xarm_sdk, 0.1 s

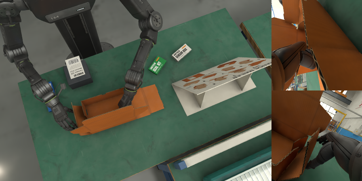R 515 -167 883, 36 32 -88, 93 -5 36, 81, tips 13 -8 104, 17 86 105, 3 86 105, -11 87 102, -23 84 88. L 561 97 815, 52 13 -84, -25 97 0, 0, tips 14 -31 104, 17 -40 103, 4 -41 103, -10 -42 100, -23 -47 91. Base. Camera 801 36 1927, -28 12 -95, 38 93 0
right.set_servo_cartesian([514.7, -167.2, 883.4, 157.6, -18.4, 94.6])
right.set_gripper_position(850)
right.move_thumb(13.2, -7.6, 103.7)
right.move_index(17.3, 86.1, 105.2)
right.move_middle(3.5, 86.0, 105.1)
right.move_ring(-10.6, 86.6, 102.2)
right.move_little(-23.3, 84.0, 87.9)
left.set_servo_cartesian([561.1, 96.9, 815.2, -179.8, 32.8, -165.2])
left.set_gripper_position(0)
left.move_thumb(13.6, -30.8, 103.6)
left.move_index(16.5, -40.0, 103.3)
left.move_middle(4.2, -41.0, 103.0)
left.move_ring(-10.0, -41.8, 100.4)
left.move_little(-22.5, -47.1, 91.3)
base.move(0.0, 0.0, 0.0)

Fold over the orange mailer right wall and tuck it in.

right.set_servo_cartesian([518.6, -147.8, 887.4, 155.4, -15.0, 98.8])
right.move_thumb(13.6, -9.6, 103.1)
right.move_index(18.3, 92.2, 102.5)
right.move_middle(3.5, 86.7, 105.1)
right.move_ring(-10.6, 87.6, 102.3)
right.move_little(-23.5, 85.7, 86.6)
left.set_servo_cartesian([560.9, 98.2, 799.1, -180.6, 32.0, -165.7])
left.move_thumb(16.9, -58.5, 89.4)
left.move_index(16.6, -28.9, 97.0)
left.move_middle(4.2, -37.2, 100.8)
left.move_ring(-10.0, -41.6, 100.3)
left.move_little(-22.6, -47.1, 91.2)
